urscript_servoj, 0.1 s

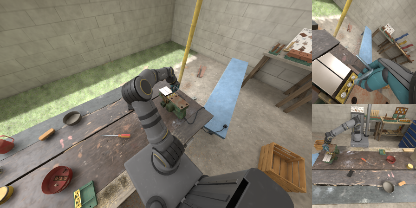R joints -9 43 -65 100 20 40 43, 372 -356 994, 2 11 -99, -16 -98 -11, 2, tips 12 32 104, 20 48 106, 5 46 105. Torso joints 593. Base. Head -38 52. Camera -1 111 1559, 49 -39 -78, -62 -78 0
servoj([-0.1513, 0.7453, -1.1389, 1.7511, 0.3475, 0.7067, 0.7574])
rq_move(248)
set_thumb([0.012, 0.032, 0.104])
set_index([0.020, 0.048, 0.106])
set_middle([0.005, 0.046, 0.105])
set_torso([0.593])
set_base([0.000, 0.000, 0.0000])
set_head([-0.6689, 0.8994])

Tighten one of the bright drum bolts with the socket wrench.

servoj([-0.0440, 0.7161, -1.0799, 1.6739, 0.3767, 0.8027, 0.6907])
rq_move(255)
set_thumb([0.013, 0.040, 0.101])
set_index([0.018, 0.040, 0.103])
set_middle([0.005, 0.045, 0.104])
set_base([0.000, 0.000, -0.0001])
set_head([-0.6675, 0.8993])
